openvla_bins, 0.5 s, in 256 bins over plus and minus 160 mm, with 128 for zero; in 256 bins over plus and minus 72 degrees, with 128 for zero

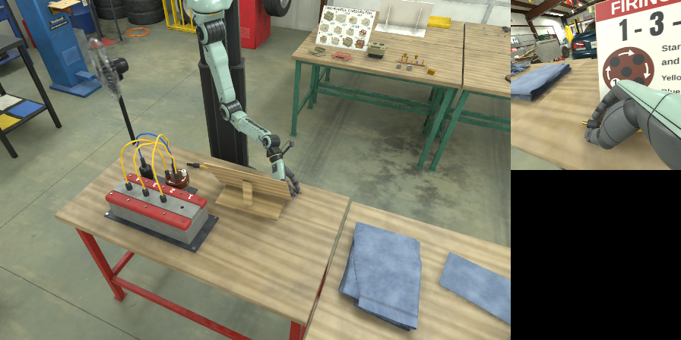R 188 97 1634, 66 71 25, -42 62 -67, 13, tips 21 33 149, 21 77 150, 8 53 89, -14 49 80. Base. Camera 1186, -2 -74 -67

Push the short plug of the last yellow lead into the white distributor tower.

128 128 128 128 128 128 0 128 133 129 128 124 128 128 128 128 128 128 128 128 128 128
